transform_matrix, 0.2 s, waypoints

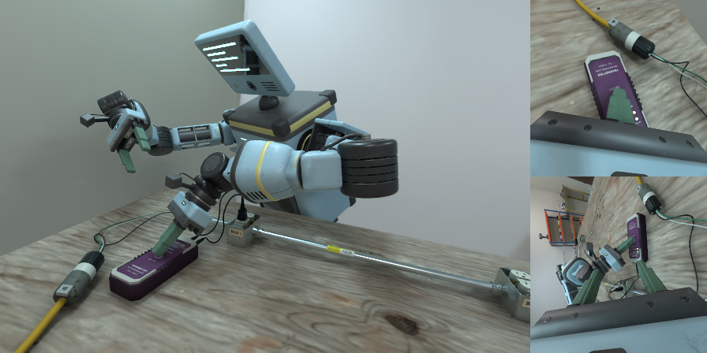R 548 62 213, -5 85 -53, 38 -47 -79, 64. L 551 235 53, 66 -3 -75, -4 -100 0, 0. Base. Camera 699 784 379, -58 -77 -27, -81 58 7
right matrix: 0.922 0.384 -0.054 0.548 0.246 -0.472 0.846 0.062 0.299 -0.793 -0.530 0.213; gripper: 0.064
left matrix: 0.750 -0.043 0.660 0.551 -0.033 -0.999 -0.028 0.235 0.661 0.000 -0.751 0.053; gripper: 0.000
base: 0.000 0.000 0.000

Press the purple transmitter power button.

right matrix: 0.924 0.379 -0.051 0.549 0.239 -0.469 0.850 0.062 0.298 -0.798 -0.524 0.213
left matrix: 0.754 -0.035 0.656 0.551 -0.021 -0.999 -0.029 0.235 0.656 0.008 -0.755 0.050
